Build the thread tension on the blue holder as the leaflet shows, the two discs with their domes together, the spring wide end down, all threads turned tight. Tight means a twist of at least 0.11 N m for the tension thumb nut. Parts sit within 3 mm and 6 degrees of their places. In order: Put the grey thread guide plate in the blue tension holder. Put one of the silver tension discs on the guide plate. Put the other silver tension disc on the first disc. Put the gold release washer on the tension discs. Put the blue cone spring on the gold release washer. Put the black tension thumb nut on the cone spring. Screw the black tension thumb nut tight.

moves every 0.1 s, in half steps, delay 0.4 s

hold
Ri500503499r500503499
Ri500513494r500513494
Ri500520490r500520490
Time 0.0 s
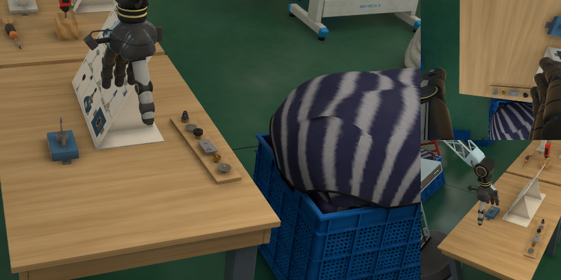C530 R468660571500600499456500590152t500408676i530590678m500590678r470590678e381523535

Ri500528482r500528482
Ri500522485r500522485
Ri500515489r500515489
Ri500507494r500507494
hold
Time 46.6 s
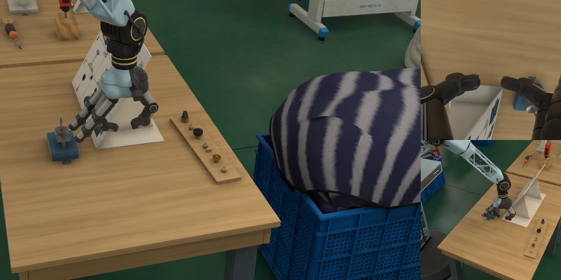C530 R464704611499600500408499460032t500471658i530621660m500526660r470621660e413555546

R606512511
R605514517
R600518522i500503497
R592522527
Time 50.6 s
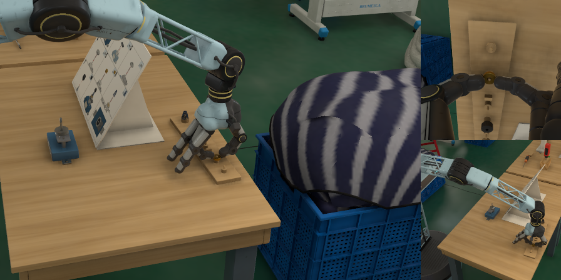C530 R517727620500600500408500460014t500478658i530612667m500515660r470611668e433606560

R498470500i500493504r500497502
R494464499i500493504r500495503
R480454496
R464444494
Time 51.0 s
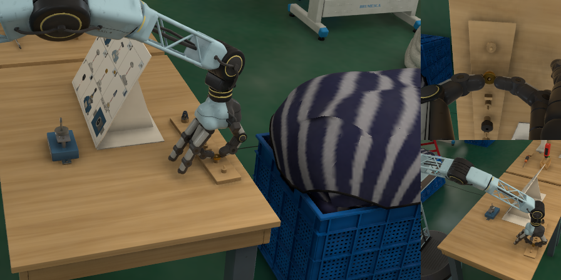C530 R518725620500600500408500460014t500478658i530605671m500515660r470608670e433605560

R438442492
R418450492i500499500r500498501
R401460492
R395468495
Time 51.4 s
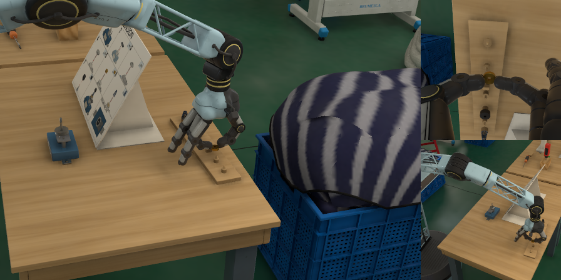C530 R515718620500600500408500460014t500478658i530598675m500515660r470604673e432598558

R392476499i500497501r500498501
R391482502
R390486506
R390488508
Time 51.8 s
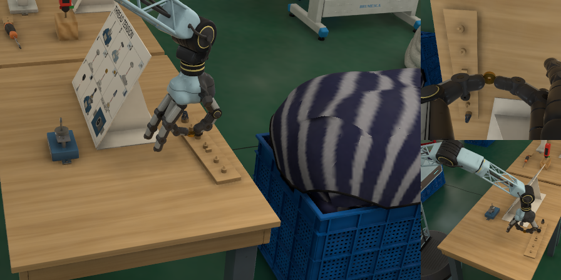C530 R494707618501600500408501460014t500478658i530597675m500515660r470602673e424573551

R389492512
R388494514r500498501
R390496517
R391498519
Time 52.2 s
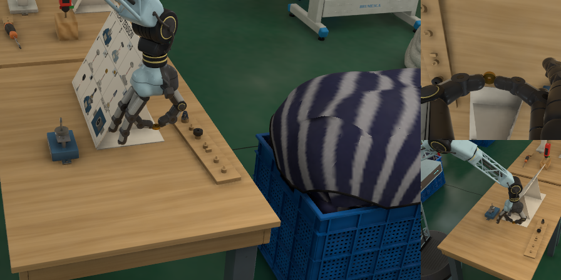C530 R474704618501600500408501460014t500478658i530595676m500515660r470601674e418562551

R392500523
R392502523
R396504526
R402506527
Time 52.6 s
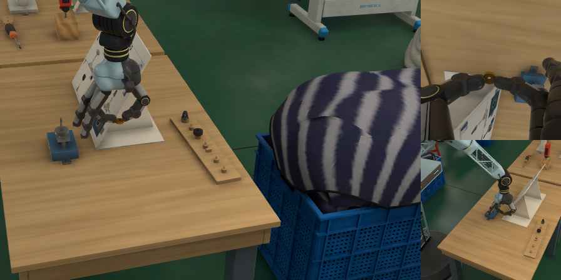C530 R448703621501600500408501460014t500478658i530594676m500515660r470599675e407548555

R416506528
R429508523
R451510518
R466512513
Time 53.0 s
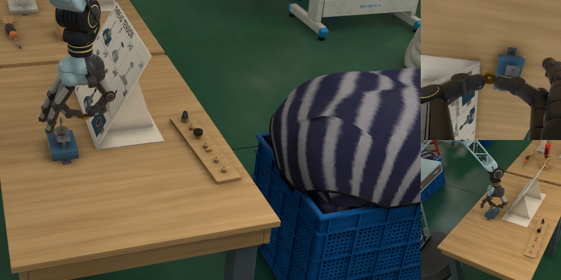C530 R426704626501600500408501460014t500478658i530594676m500515660r470599675e399541563

R484508509
hold
hold
R500500498
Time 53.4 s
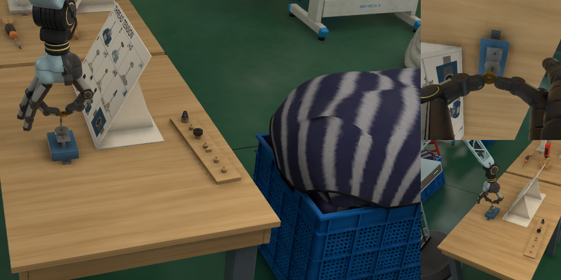C530 R415706629501600500408501460014t500478658i530594676m500515660r470599675e395540568

hold
R500504500
R500506498
R500508498
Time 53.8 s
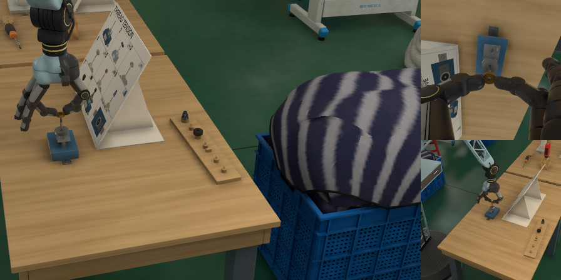C530 R413706630500600500408500460014t500478658i530594676m500515660r470599675e395540570

R500508500
R500508500
R500508500
hold
R500502500
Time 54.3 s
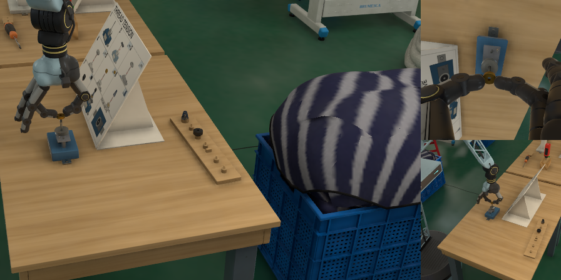C530 R414708630500600500408500460014t500478658i530594676m500515660r470599675e396541570

hold
hold
R500518500
R500534500
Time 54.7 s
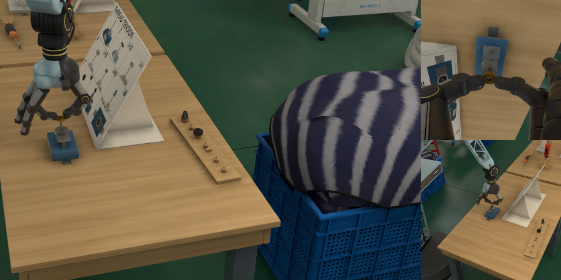C530 R413709630500600500408500460014t500478658i530594676m500515660r470599675e396542571

R500540500
R500532500t500504498m500494497
R500518500t500501499m500498499
R500508500t500499500m500501500
hold
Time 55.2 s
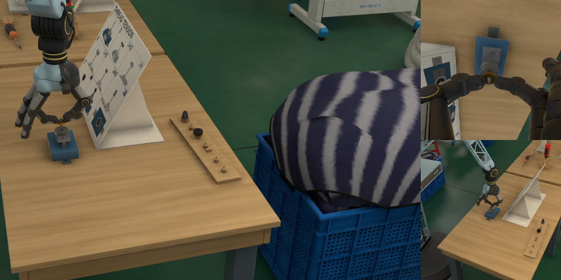C530 R413714630500600500408500460014t500478658i530594676m500515660r470599675e398545575

Rt500498500m500501500
Rm500502500
Rt500496500m500504500
Rt500492501i500510495m500510500r500508495
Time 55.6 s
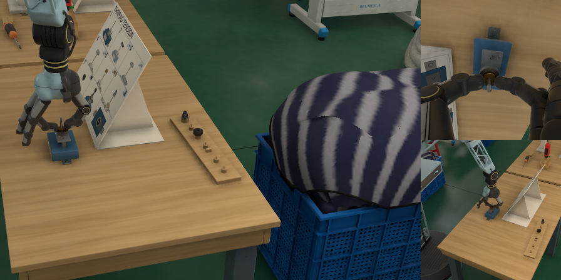C530 R414717630500600500408500460014t500478658i530594676m500515660r470599675e399547576

Rt500490501i500519489m500510500r500515491
Ri500520488r500520487
Rt500493501i500519487m500503500
Rt500498500i500513490r500509492
Rt500503499m500499500r500506495
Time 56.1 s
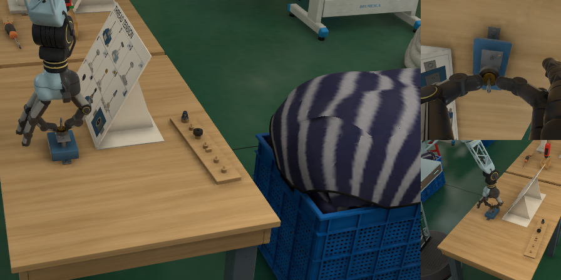C530 R413717630500600500408500460024t500474658i530599674m500521660r470602673e399547576

Rt500505499i500505496r500505496
Rt500505500i500503498
R500490500r500504496
R500474500
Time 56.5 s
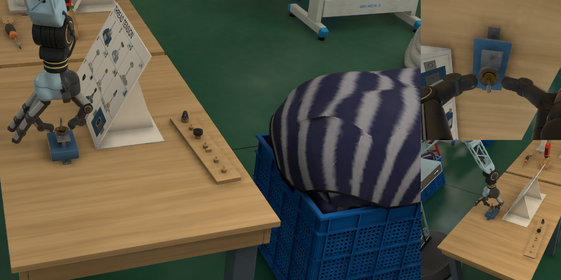C530 R413718630500600500408500460036t500467658i530620660m500526660r470619662e399547576

R503458497500502500500t500499500m500501500r500503497
R506448489500508500500t500499500r500505496
R524456473500520500500
R544476450500536502500r500503497
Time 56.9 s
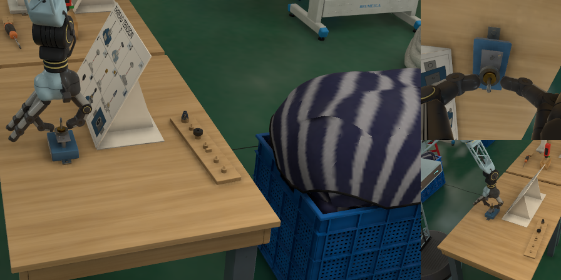C530 R413717630500600500408500460031t500472658i530625657m500525660r470622659e399546576

R563496436500546502500
R572504432500550500500
R575504437500552500500
R577506441500552500500
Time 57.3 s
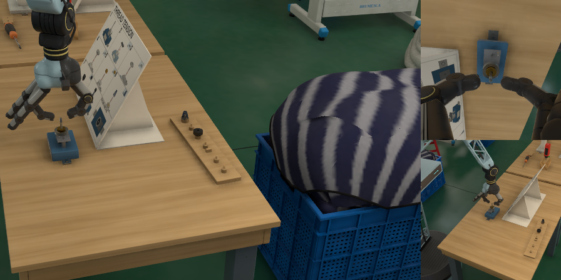C530 R416707627501600500406501467032t500471658i530625657m500526660r470624657e396540569

R582508444500550500500
R585506451500550500500
R587506458500550500500
R590508465500550500500
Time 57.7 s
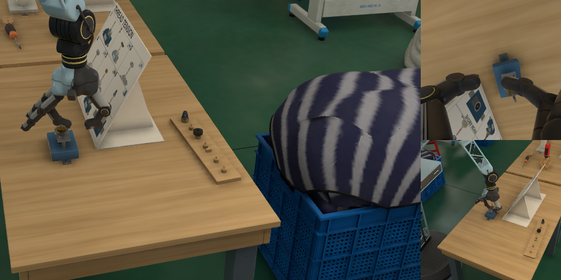C530 R430707614500600500400500502032t500471658i530624657m500526660r470625657e398540561

R592508473498552500500
R594508482498552498500
R595508495500550498500
R595510507500550498500
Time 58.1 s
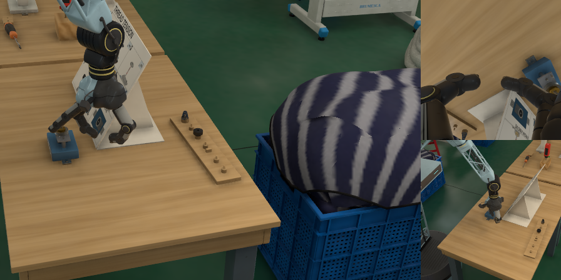C530 R448709604499600500408499539032t500471658i530624657m500526660r470625657e404545556

R592508518500550500500
R586508537500550500500
R581506549498550498500
R572506563498550498500
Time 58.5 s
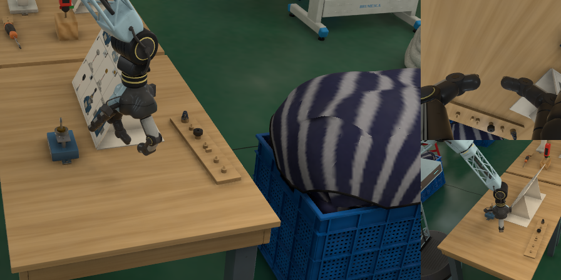C530 R468710601499600500429499570032t500471658i530624657m500526660r470625657e410552556

R561504575500550498500
R549504583500550498500
R540504589500550498500
R529504592500550498500
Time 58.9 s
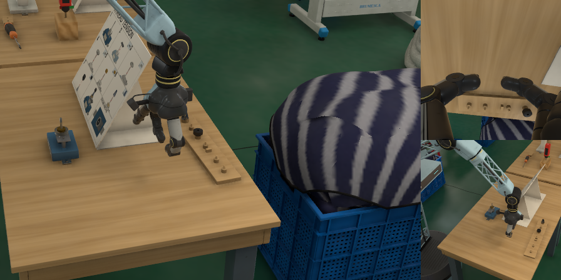C530 R489712609499600500464500593032t500471658i530624657m500526660r470625657e417566567

R520502595500550498500
R511502597500550500500
R505502597500550500500
R501504597500550498500
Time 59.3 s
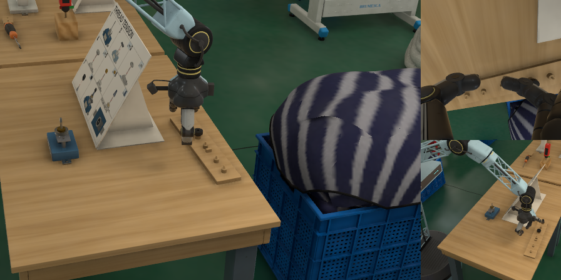C530 R498713625499600500497500600032t500471658i530624657m500526660r470625657e418575578

R493502597500550498500
R487504594500550500500
R485506585500544500500
R484508572500538498500
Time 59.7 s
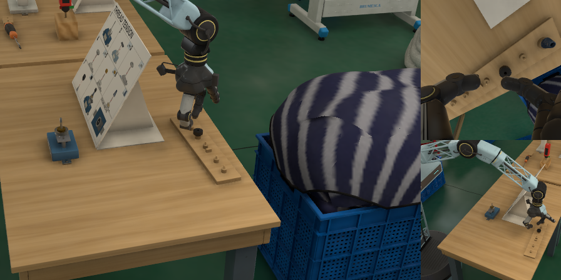C530 R501714647499600500538500592032t500471658i530624657m500526660r470625657e415588597

R484510554500530498500
R487512540502524500500
R493512523502514500500
R498506508500506500500
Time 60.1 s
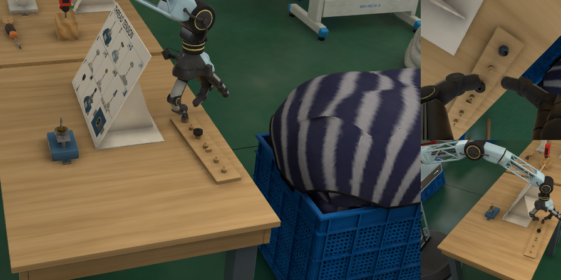C530 R498715666499600499568501574032t500471658i530624657m500526660r470625657e411598608

hold
hold
R500516498
R503532497
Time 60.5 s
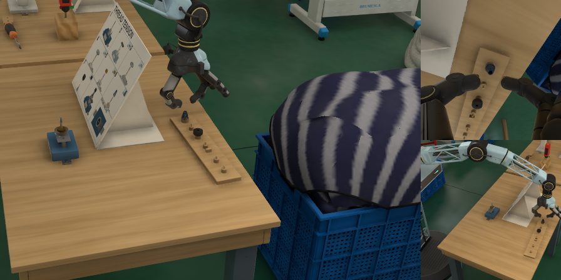C530 R495717674500600500578500562032t500471658i530624657m500526660r470625657e409602612

R503544497
R500540498
R498530498
R500518500
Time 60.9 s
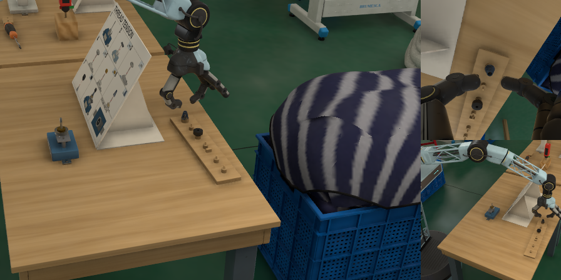C530 R495718674500600500578500562032t500471658i530624657m500526660r470625657e410603612

R502508500
hold
hold
Rt500502500m500499500
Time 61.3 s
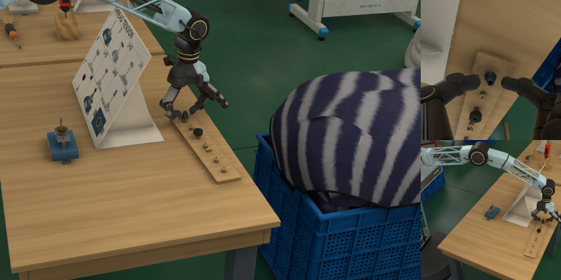C530 R496727673500600500578501562032t500471658i530624657m500526660r470625657e411609612

Rt500505500m500495500
hold
Rt500504500m500495500
Rt500503500m500495500
Rt500503500m500495500
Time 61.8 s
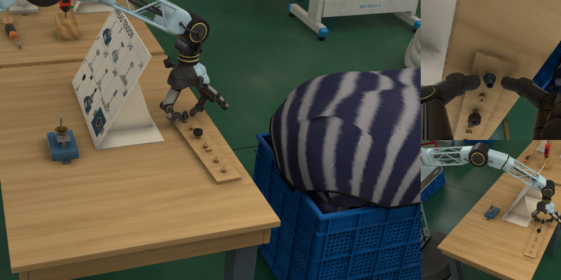C530 R496727673500600500578500562029t500473658i530624657m500525660r470625657e411609612

Rt500503500m500495500
Rt500504500m500495501
Rt500504500m500495501
Rt500504500m500499500
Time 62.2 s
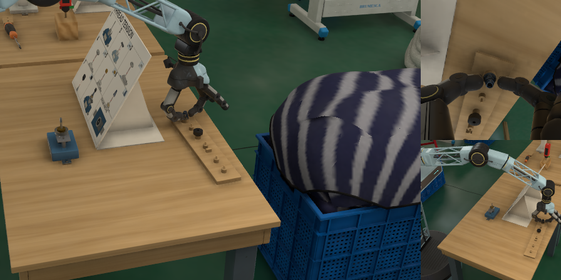C530 R496727673500600500578500562020t500476658i530624657m500520660r470625657e411609612

Rt500500499i500499501m500498498r500499501
Rt500502497i500495504m500495496r500494505
Rt500503497i500493506m500492495r500493506
Ri500493506r500493506
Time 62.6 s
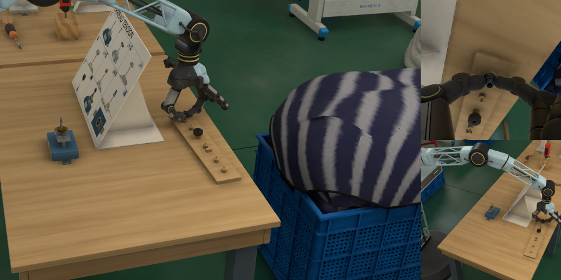C530 R496727673500600500578500562013t500479659i530624657m500516661r470625657e411609612

Rt500505498i500492506m500492497r500492506
Ri500492506r500492506
Ri500492506r500492506
Ri500492505r500492505
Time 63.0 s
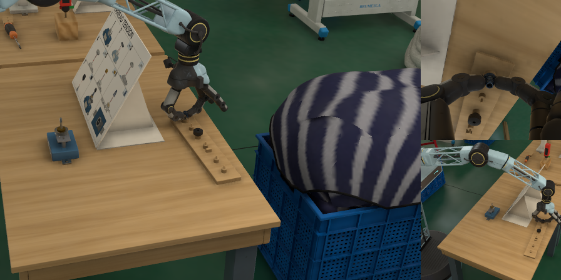C530 R496727673500600500578500562012t500479658i530620661m500515659r470620661e411609612

R500492498i500492505r500492505
R500482498r500492505
R501472494i500494503r500492504
R503468484500496500500
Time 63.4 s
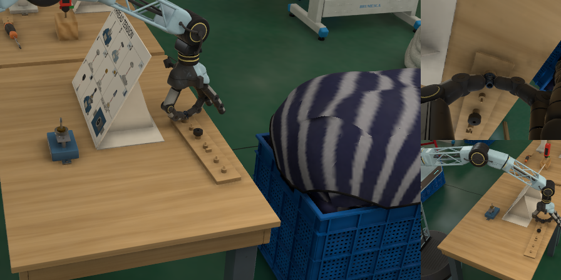C530 R496727673500600500578500562012t500479658i530610669m500515660r470610669e411609612

R511468461500492500500i500495502r500496502
R514472438500490500500i500495502r500495502
R513474415500488500500
R510478400500488500500i500496502
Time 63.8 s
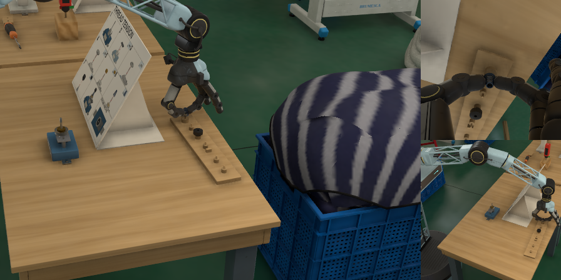C530 R496723672500600500578500563012t500479658i530602673m500515660r470601674e411606612

R504480390500486500500
R498482389500484502500
R489482391500484502500
R481484391500486500500e496432446
